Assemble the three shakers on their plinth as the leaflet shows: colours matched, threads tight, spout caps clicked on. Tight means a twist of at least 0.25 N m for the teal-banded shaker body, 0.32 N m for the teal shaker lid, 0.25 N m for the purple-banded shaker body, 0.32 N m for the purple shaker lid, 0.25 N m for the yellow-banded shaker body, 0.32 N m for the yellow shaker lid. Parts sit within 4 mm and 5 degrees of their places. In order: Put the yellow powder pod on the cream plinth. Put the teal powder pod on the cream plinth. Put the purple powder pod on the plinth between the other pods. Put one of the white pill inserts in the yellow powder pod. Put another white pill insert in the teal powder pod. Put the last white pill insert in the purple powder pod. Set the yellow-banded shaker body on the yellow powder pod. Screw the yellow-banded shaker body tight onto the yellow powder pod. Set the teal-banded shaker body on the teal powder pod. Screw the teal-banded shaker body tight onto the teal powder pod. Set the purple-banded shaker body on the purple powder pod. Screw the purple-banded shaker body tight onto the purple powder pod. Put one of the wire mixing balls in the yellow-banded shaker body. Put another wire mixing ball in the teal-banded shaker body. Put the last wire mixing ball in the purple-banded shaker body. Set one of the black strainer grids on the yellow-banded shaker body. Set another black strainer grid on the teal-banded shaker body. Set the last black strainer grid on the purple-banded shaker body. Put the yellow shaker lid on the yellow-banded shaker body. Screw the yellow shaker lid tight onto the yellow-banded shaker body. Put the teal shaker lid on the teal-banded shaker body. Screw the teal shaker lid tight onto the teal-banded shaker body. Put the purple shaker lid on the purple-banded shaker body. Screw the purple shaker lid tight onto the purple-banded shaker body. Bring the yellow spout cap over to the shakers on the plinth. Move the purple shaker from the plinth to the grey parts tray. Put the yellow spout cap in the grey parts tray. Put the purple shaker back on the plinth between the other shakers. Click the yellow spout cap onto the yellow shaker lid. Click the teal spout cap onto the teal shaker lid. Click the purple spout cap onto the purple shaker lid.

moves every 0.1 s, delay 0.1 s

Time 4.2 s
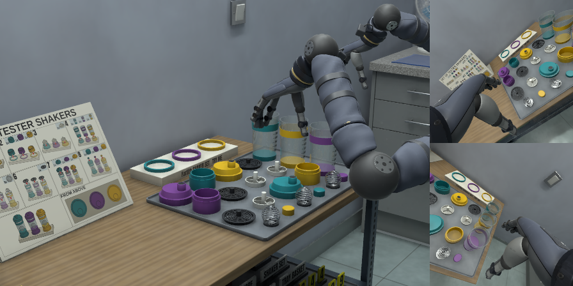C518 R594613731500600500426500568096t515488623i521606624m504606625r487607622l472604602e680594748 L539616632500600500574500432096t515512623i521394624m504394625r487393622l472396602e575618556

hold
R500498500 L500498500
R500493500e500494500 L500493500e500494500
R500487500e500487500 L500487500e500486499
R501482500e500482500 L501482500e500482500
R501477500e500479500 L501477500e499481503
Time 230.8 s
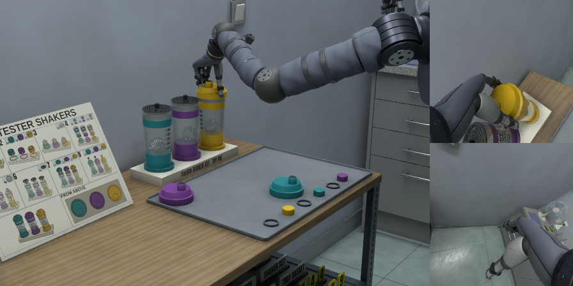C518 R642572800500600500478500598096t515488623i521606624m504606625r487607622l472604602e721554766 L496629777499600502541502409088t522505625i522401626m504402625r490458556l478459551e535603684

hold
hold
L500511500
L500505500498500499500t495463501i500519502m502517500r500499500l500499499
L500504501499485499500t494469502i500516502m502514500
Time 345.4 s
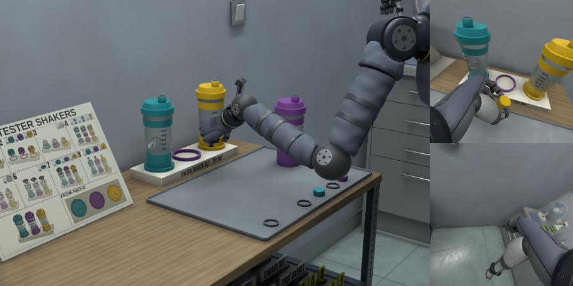C518 R641572801500600500478500598096t515488623i521606624m504606625r487607622l472604602e721554766 L502658730515573566598496482015t515475624i515433625m506455563r490458556l478458551e574641634

L515517468508506504500
L513519469507506504500
L511521472507506504500
L508523480505504502500
L504524489503502501500
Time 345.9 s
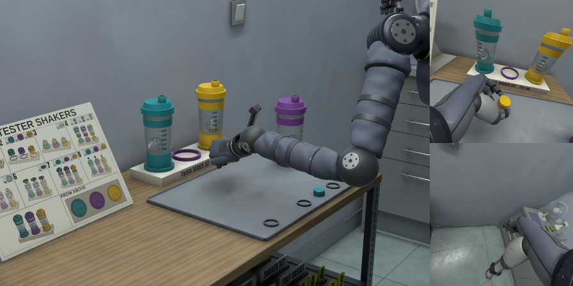C518 R641572801500600500478500598096t515488623i521606624m504606625r487607622l472604602e721554766 L509668714518565574596506471015t515475624i515433625m506455563r490458556l478458551e582635617

L502521497
L501516500
L501511501
L500508500
L500506499
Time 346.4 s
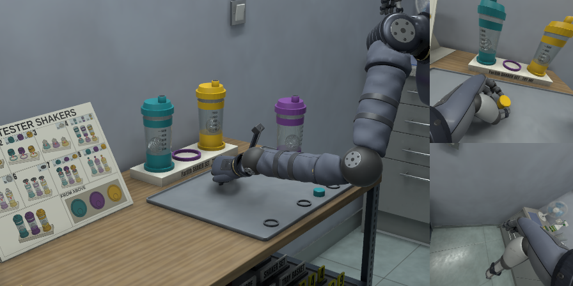C518 R641572801500600500478500598096t515488623i521606624m504606625r487607622l472604602e721554766 L510677713518564575595507470015t515475624i515433625m506455563r490458556l478458551e583636617

L500505499
L500503500t500488498r500499500
L500502501
hold
hold
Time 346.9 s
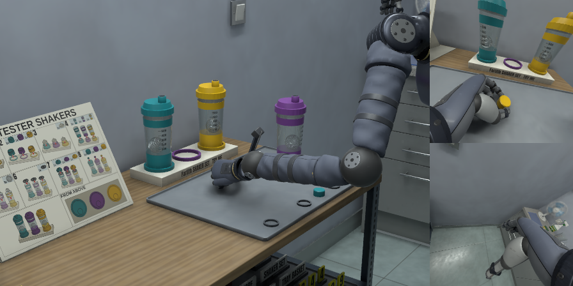C518 R641572801500600500478500598096t515488623i521606624m504606625r487607622l472604602e721554766 L510679713518564575595507470015t515475624i515434625m506455563r490457556l478458551e583636618

Lt500491498i501509498
L500499500t500497499i500503499
Lt500501500i500499500
L500498500t500502500i500498500
L500490500t500503500i500497500
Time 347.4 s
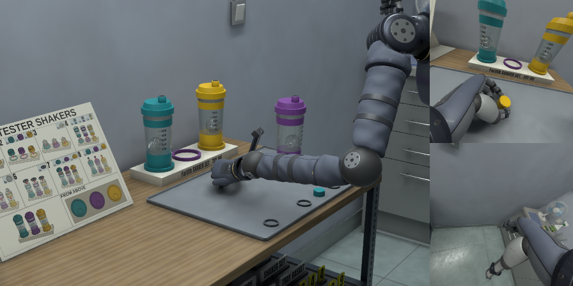C518 R641572801500600500478500598096t515488623i521606624m504606625r487607622l472604602e721554766 L510679713518564575595507470018t515476625i515432625m506455563r490457556l478458551e583636617

L501479500499500500500t500504500i500496500
L504467502496502501500t500506500i500493500m500501505r500502503l500502504
L507458505492505502500m500501506r500503504l500501503
L511454508487509503500m500500506r500502507l501502506
L514453510483511504500t500502500i500497500m500500506l501500503
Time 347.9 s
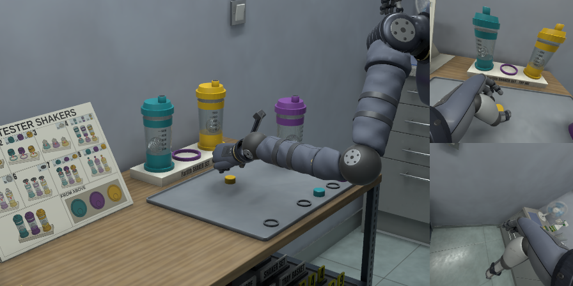C518 R641572801500600500478500598096t515488623i521606624m504606625r487607622l472604602e721554766 L512663714521571568593506465027t515483625i515425625m506456568r490460559l478459554e578631614

L515454511481513506500t500510500i500489500m500500505r500500504l500500503
L516456512480514507500t500513500i500487500l500500502
L518456514481514508500m500500502r500500502
L519458515483515509500t500505500r500500502
L520461517486518509500l501500501
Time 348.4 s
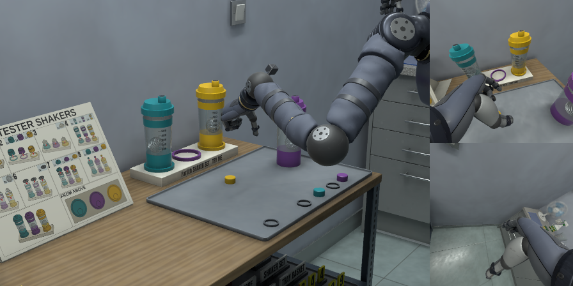C518 R641572801500600500478500598096t515488623i521606624m504606625r487607622l472604602e721554766 L522637720521593530580501440047t515496625i515411625m506456574r490460565l478460558e555616617

L521464520489520509500e459464520
L522467522491521509500l500501501e463464523
L524469523492521509500e466463526
L528474527493522509500e468459529
L532482531495522509500
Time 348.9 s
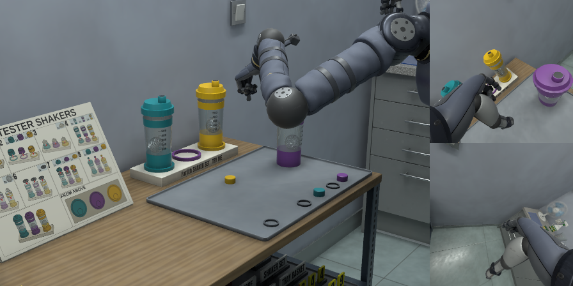C518 R641572801500600500478500598096t515488623i521606624m504606625r487607622l472604602e721554766 L533621730512599508554500416047t515496625i515411625m506456574r490460566l478461560e534596630

L535492536497520507500l501500500
L537500537499518505500
L533503533500516503500
L528504528500513502500
L522503521500510501500
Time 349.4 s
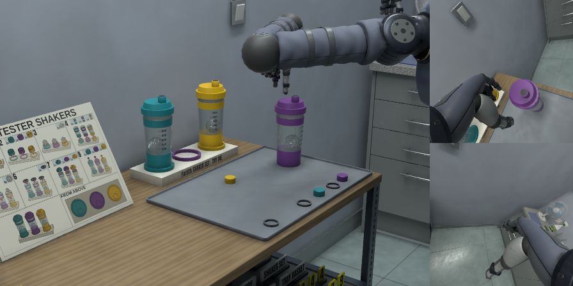C518 R641572801500600500478500598096t515488623i521606624m504606625r487607622l472604602e721553766 L550619748501600500522500402047t515496625i515411625m506456574r490460566l479461560e525565650

L516502515500507501500
L508501508
hold
hold
L500500499
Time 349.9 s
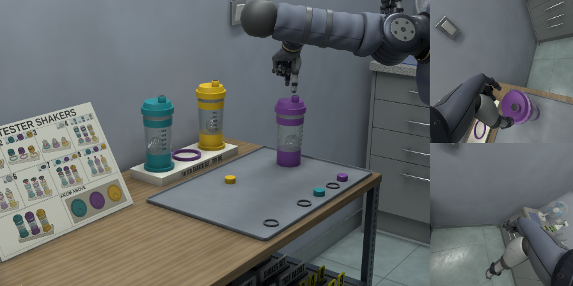C518 R641572801500600500478500598096t515488623i521606624m504606625r487607622l472604602e721554766 L556620753500600499514500401047t515496625i515411625m506456574r490460566l479461560e525557657

hold
Lt500502500i501497500m499500504
Lt500507500i503492501m499495523
L500500500t500512500i506490501m498472544
Lt500513499i506490500m498449544
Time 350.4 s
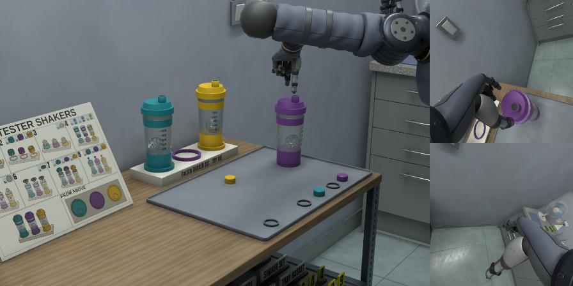C518 R641572801500600500478500598096t515488623i521606624m504606625r487607622l472604602e721554766 L556620753500600500514500401055t515500625i517405626m507455589r490460566l479461560e525557657

Lt501510498i506492498m498448526
Lm503465506
Lm503483500
hold
hold
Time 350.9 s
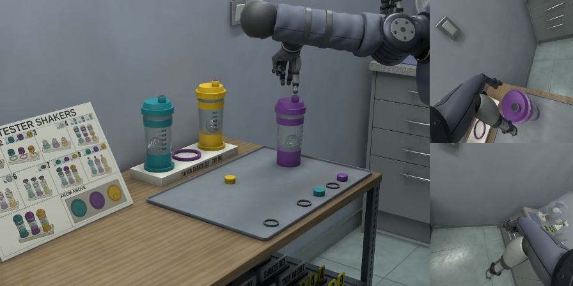C518 R641572801500600500478500598096t515488623i521606624m504606625r487607622l472604602e721554766 L556620753500600500514500401096t516512623i524399626m506396625r490460566l479461560e525557657

L501506500
L502513500e499505503
L501522500e499505505
L500529500501500500500
L500526500
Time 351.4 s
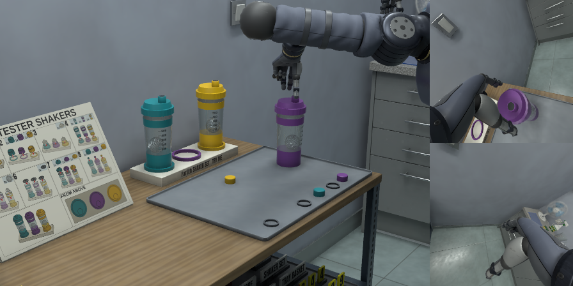C518 R641572801500600500478500598096t515488623i521606624m504606625r487607622l472604602e721553766 L556627753500600500514500401096t516513623i524399626m506394625r490460566l479461560e525558659

L500519500
L500512500
L501507500
L501505500i500495498
L500504500t499490502i500497499m500504500
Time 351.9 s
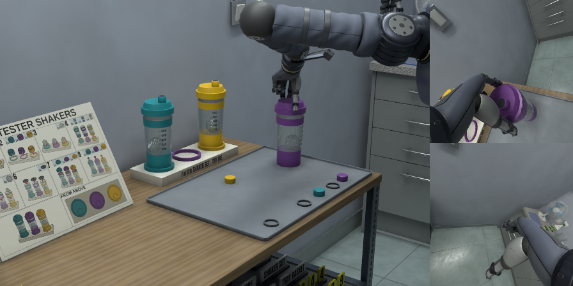C518 R641572801500600500478500598096t515488623i521606624m504606625r487607622l472604602e721553766 L556635753500600501514501401096t516513623i524398626m506394625r490460566l479461560e525558662

Lm500511500
Lt500491501m500510500
Lt500493501i500504501m500500501r500500499l500500499
Lt500484503i499509503m500502501r500500497l500500498
Lt500476503i499512503m500507501l501500497
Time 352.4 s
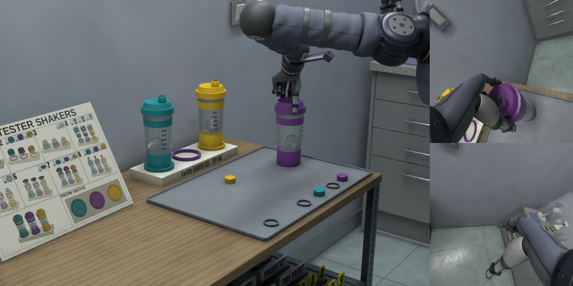C518 R641572801500600500478500598096t515488623i521606624m504606625r487607622l472604602e721553766 L556636753500600501514501401092t515506624i524398626m506400626r490460565l479461559e525558662

Lm500508500r500500497
Lt501477502i499513503m500509500r500500497l501499497
Lr500500497
Lr500500497l500500498
Lr500500497l500500498
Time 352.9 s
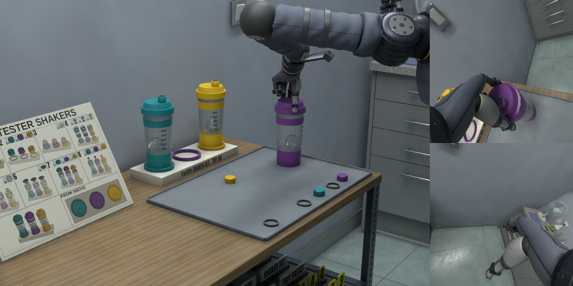C518 R641572801500600500478500598096t515488623i521606624m504606625r487607622l472604602e721553766 L556636753500600501514501401090t515505625i524398626m506401626r490460561l479460555e525558662

L500500500
L500493500r500499497l500499498
L498486499499500499500
L489482496500499500500
L479482492500498500500r500499499l500499499
